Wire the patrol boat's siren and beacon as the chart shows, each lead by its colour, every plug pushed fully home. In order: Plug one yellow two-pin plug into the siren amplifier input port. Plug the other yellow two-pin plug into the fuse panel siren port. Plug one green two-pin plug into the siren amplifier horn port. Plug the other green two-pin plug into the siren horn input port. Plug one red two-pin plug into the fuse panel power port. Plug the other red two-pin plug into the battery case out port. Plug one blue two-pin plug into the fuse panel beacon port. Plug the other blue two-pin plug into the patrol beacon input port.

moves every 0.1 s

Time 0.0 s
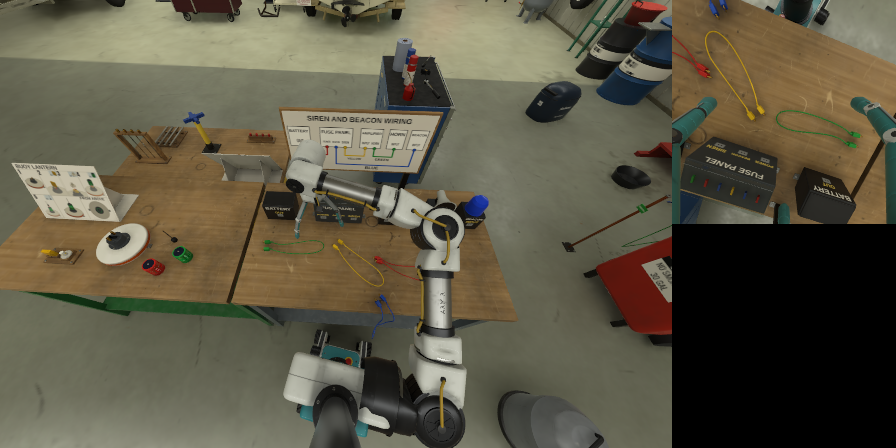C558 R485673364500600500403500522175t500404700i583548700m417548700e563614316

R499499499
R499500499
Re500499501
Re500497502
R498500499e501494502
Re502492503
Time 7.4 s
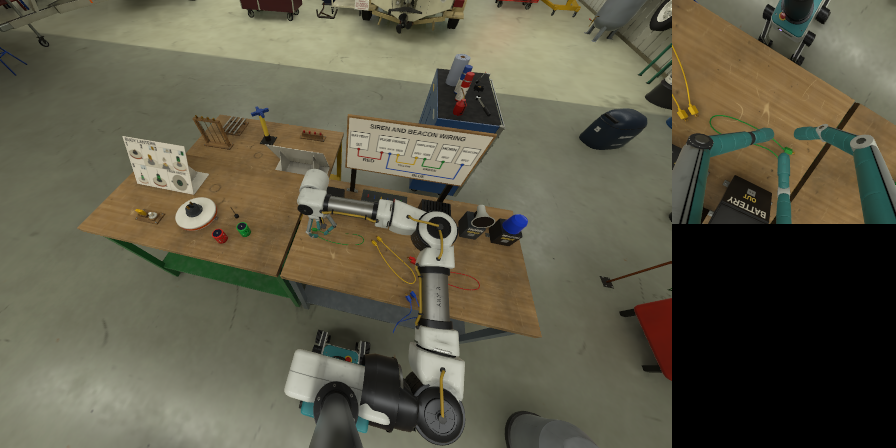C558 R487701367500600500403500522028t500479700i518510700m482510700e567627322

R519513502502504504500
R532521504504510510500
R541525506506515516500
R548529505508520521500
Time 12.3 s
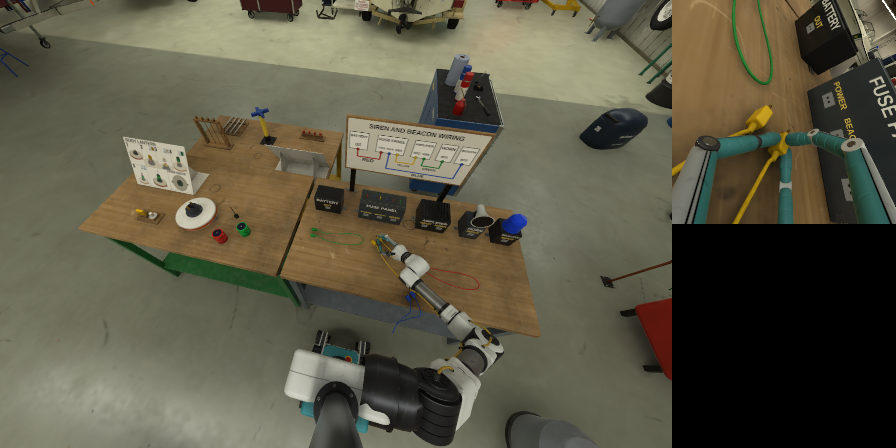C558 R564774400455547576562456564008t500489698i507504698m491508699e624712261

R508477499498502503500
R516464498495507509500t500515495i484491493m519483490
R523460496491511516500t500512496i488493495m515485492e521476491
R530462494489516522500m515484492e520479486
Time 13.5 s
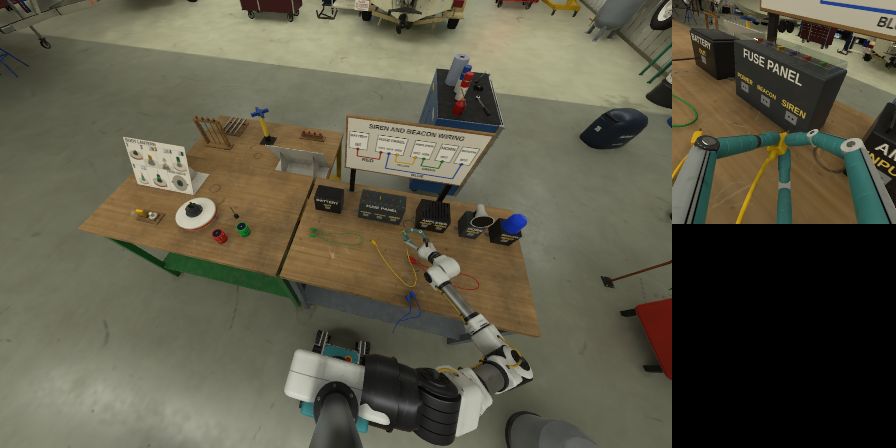C558 R596754397463539584591535524008t500488699i506504698m490507699e634704248

R540502499494519531500
R534504499495516527500t500517494i485492494m519482490
R529504501496513523500i484491493m521482489
R524504501497511519500t500519493i483490492m522481488
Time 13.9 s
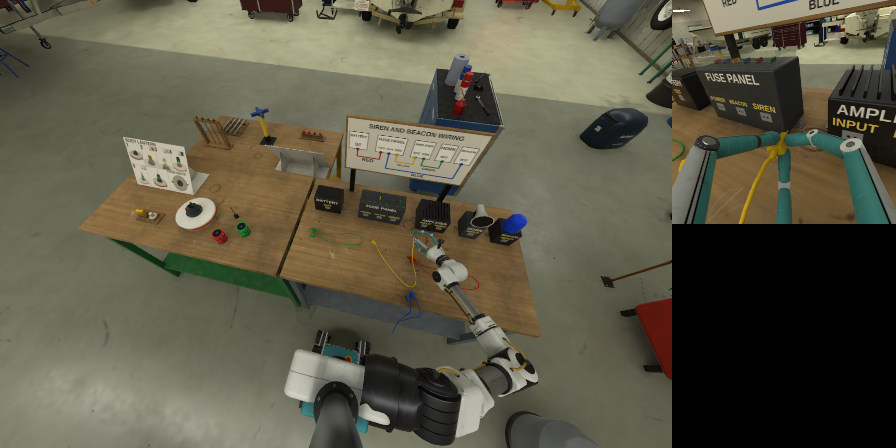C558 R607756398467533588578562506008t500488699i506504698m490507699e635702246

R525506502497511519500e503494506
R529509505497512523500
R532512508496513527500
R534516512497512529500
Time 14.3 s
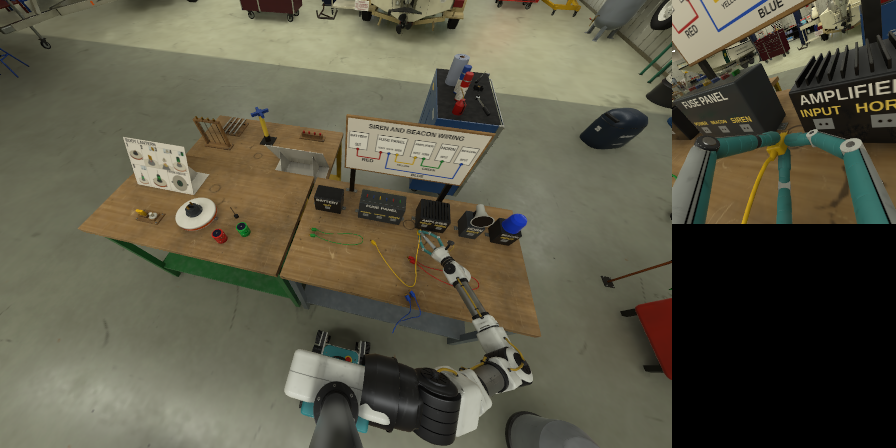C558 R618759400471529591560579494008t500488699i506504698m490507699e633704247

R534520515497510525500
R527520516498507518500
R518517515i484491493m522480488
R509510510
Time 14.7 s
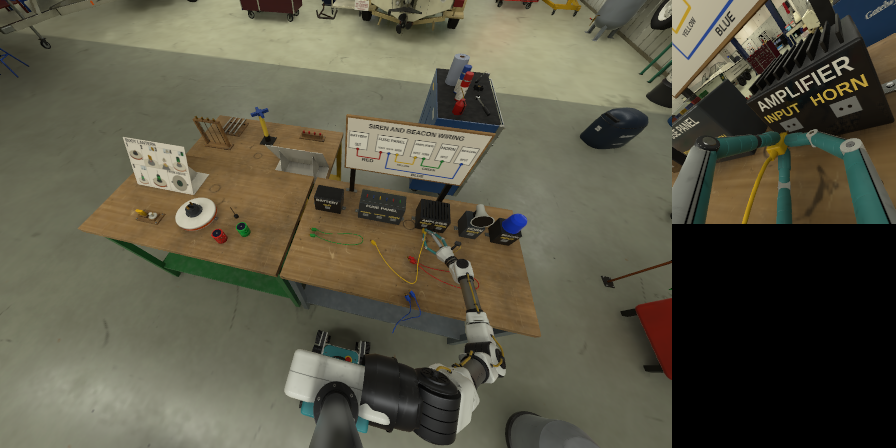C558 R627765405472525593543590488008t500488699i506504698m490507699e624715253

hold
hold
hold
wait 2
Ri485491493m522479487
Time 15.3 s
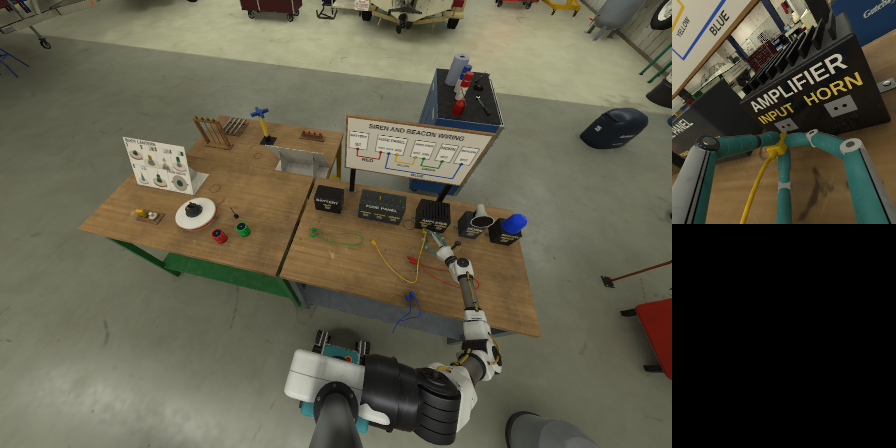C558 R628766406473525593543590488008t500488699i506504698m490506699e622716255

R499497499
hold
hold
R498497499
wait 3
R499498500501501499500
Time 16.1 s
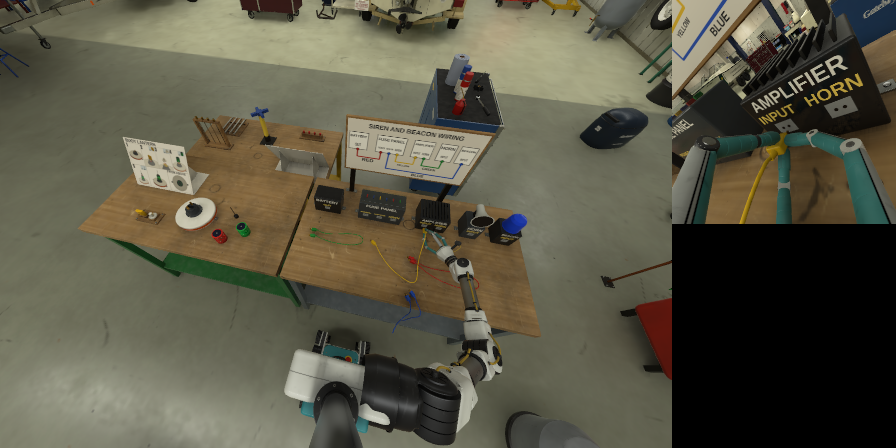C558 R628766406473525593543590488008t500488699i506504698m490506699e622716255

R499497501501501498500i486491494m522479487
R498497501502502497500
R498496501502502496500
R498497502
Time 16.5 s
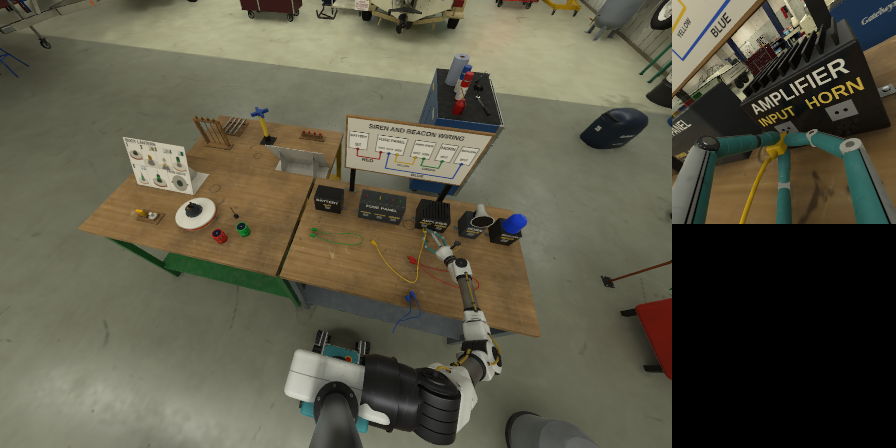C558 R628766407475524594545588489008t500488699i506503698m490506699e622716255

R499498504
R498500506
R497501507
R497501507
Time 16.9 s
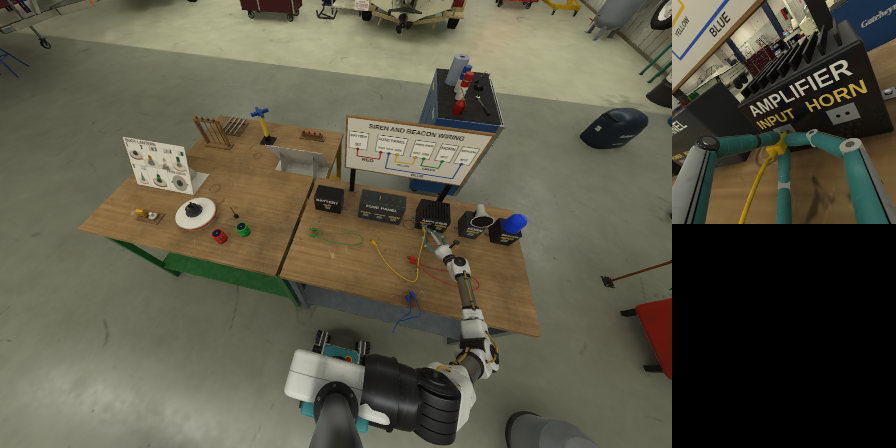C558 R628766409476524594546588489008t500488699i506503698m490506699e621717256

R498501505t499519493i487492494m522478487
R499502505
R500501505t499520492i486492493m523478486
R500501507
